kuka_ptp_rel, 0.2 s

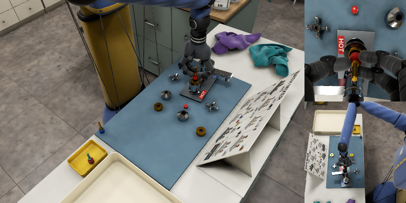R joints 98 22 -116 113 -67 -3 -18, 643 -32 121, 0 0 -100, -96 -29 0, 9, tips 0 -18 159, 15 15 161, -15 11 160. Torso joints 855. Camera 1189 -670 885, -54 39 -74, 64 76 -7

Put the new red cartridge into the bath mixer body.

PTP_REL {A1 -0.39, A2 -0.11, A3 -0.14, A4 -0.20, A5 0.16, A6 -0.36, A7 -0.10}
GRIP(0.0)
